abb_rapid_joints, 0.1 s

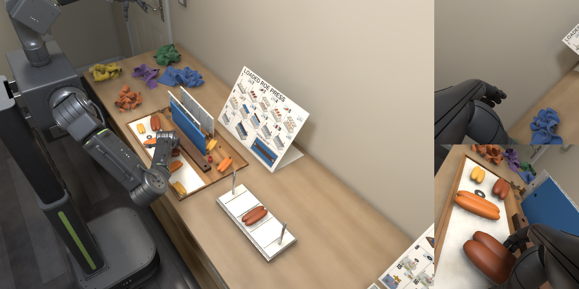R joints 25 50 -63 113 42 -43 3, 393 -112 24, 1 0 -100, 57 82 0, 63, tips 13 2 105, 20 77 106, 5 77 105, -8 34 55, -18 33 50. L joints 136 79 -113 113 83 -64 31, 511 346 452, 20 -2 -98, -98 9 -20, 81, tips 13 10 103, 18 -89 104, 3 -90 105, -11 -90 102, -24 -88 86. Torso joints 861. Base. Camera 11 -1053 1082, 39 58 -71, 83 -56 0
T_ROB_R: MoveAbsJ [24.5,49.5,-62.6,112.9,42.1,-43.5,2.6], vmax, fine, tool0;
T_ROB_R: g_MoveTo 62.5;
T_ROB_R: Set_thumb [12.7,1.9,104.6];
T_ROB_R: Set_index [20.2,77.0,105.5];
T_ROB_R: Set_middle [5.4,77.1,105.3];
T_ROB_R: Set_ring [-8.0,33.8,55.2];
T_ROB_R: Set_little [-17.9,33.0,50.0];
T_ROB_L: MoveAbsJ [135.9,78.8,-113.2,112.9,82.8,-64.3,31.4], vmax, fine, tool0;
T_ROB_L: g_MoveTo 80.6;
T_ROB_L: Set_thumb [12.6,10.3,103.3];
T_ROB_L: Set_index [17.7,-89.0,104.3];
T_ROB_L: Set_middle [3.3,-89.5,105.2];
T_ROB_L: Set_ring [-10.5,-90.1,102.1];
T_ROB_L: Set_little [-23.7,-87.9,85.7];
Set_torso [861.3];
Set_base [0.0,0.0,0.0];

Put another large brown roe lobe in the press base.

T_ROB_R: MoveAbsJ [24.5,49.5,-62.6,113.0,42.1,-43.5,2.7], vmax, fine, tool0;
T_ROB_R: g_MoveTo 49.9;
T_ROB_R: Set_thumb [12.7,9.9,104.6];
T_ROB_R: Set_index [20.2,69.5,105.5];
T_ROB_R: Set_middle [5.4,68.6,105.3];
T_ROB_R: Set_little [-18.0,33.1,49.4];
Set_base [-0.1,0.0,0.0];
